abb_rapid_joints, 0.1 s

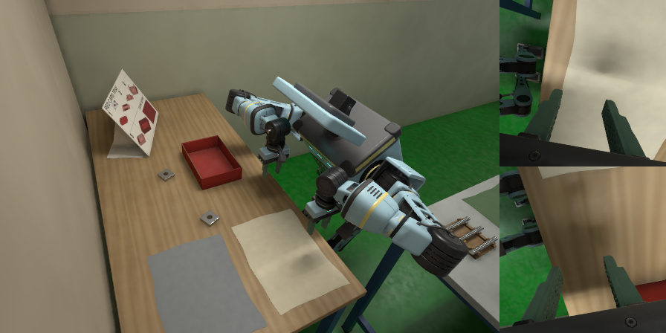R joints 140 26 -81 122 109 -97 7, 375 -68 920, 0 -1 -100, 100 1 0, 49. L joints 153 60 -95 132 -67 95 -17, 376 242 920, 0 1 -100, 100 1 0, 48. Torso joints 269. Base. Camera 909 685 1688, -39 -67 -63, -89 45 6
T_ROB_R: MoveAbsJ [139.8,26.1,-80.9,121.9,109.1,-96.6,7.4], vmax, fine, tool0;
T_ROB_R: g_MoveTo 48.8;
T_ROB_L: MoveAbsJ [153.2,59.6,-95.2,132.2,-67.1,94.8,-16.7], vmax, fine, tool0;
T_ROB_L: g_MoveTo 48.1;
Set_torso [268.6];
Set_base [0.0,0.0,0.0];

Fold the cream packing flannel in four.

T_ROB_R: MoveAbsJ [139.8,26.0,-81.0,121.8,109.1,-96.6,7.4], vmax, fine, tool0;
T_ROB_L: MoveAbsJ [153.1,59.6,-95.2,132.2,-67.1,94.8,-16.8], vmax, fine, tool0;
Set_base [-1.0,8.8,0.0];
